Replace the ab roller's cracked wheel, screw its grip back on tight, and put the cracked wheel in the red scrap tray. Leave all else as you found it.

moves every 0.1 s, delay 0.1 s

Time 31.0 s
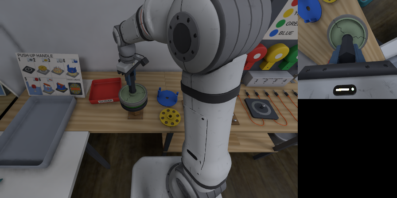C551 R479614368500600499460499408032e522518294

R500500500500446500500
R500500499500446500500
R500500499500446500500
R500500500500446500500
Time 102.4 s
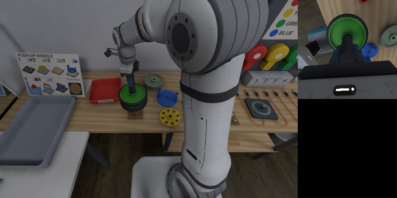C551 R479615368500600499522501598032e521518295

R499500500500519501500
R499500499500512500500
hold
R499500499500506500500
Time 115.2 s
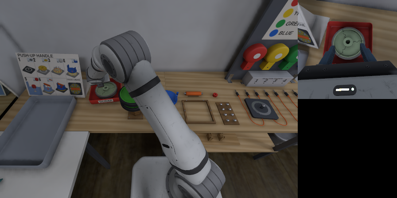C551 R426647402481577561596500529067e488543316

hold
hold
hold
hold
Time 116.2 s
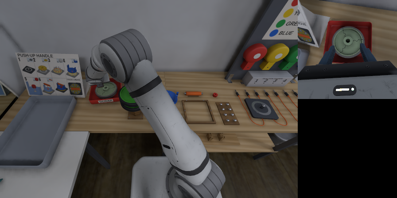C551 R426646402482577561596500529067e489542315

done
